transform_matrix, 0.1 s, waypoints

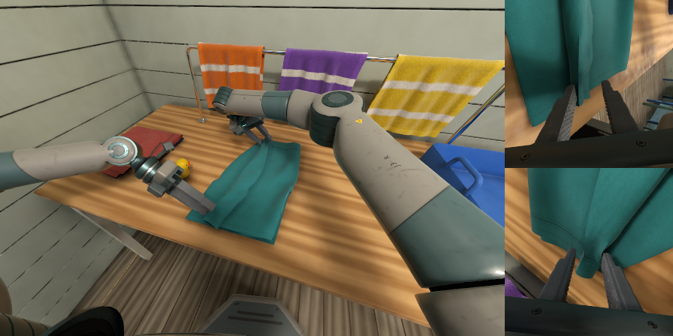R 752 10 51, 32 -52 -79, 9 85 -52, 40. L 390 167 53, -17 -75 -64, -15 -63 77, 39. Base. Head 5 45. Camera 137 10 491, 70 6 -71, 9 -100 0
right matrix: -0.942 0.089 0.323 0.752 -0.097 0.850 -0.518 0.010 -0.320 -0.519 -0.792 0.051; gripper: 0.040
left matrix: 0.974 -0.146 -0.172 0.390 -0.226 -0.626 -0.746 0.167 0.001 0.766 -0.643 0.053; gripper: 0.039
base: 0.000 0.000 0.000
head: 0.088 0.784

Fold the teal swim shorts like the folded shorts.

right matrix: -0.942 0.090 0.324 0.747 -0.096 0.851 -0.517 0.024 -0.322 -0.518 -0.792 0.064
left matrix: 0.974 -0.148 -0.173 0.394 -0.228 -0.626 -0.745 0.188 0.002 0.765 -0.644 0.064
